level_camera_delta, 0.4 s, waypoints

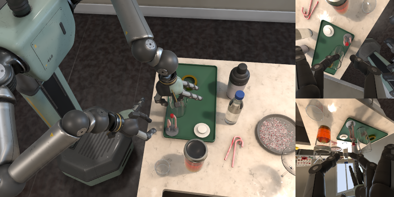R -61 937 458, 65 71 26, -35 -2 94, 24, tips 0 -21 144, 23 100 132, 0 21 146, -23 100 132. L 20 931 550, 7 100 0, -98 7 -20, 26, tips 0 22 145, 23 -103 129, 0 -21 146, -23 -102 129. Camera 1160, -6 85 52, 100 7 0

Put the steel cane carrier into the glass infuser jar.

R501500503499499500501t500500500i500504496m500500500r500504497 L500552488502510501499t500501500i500500500m500500500r500500500
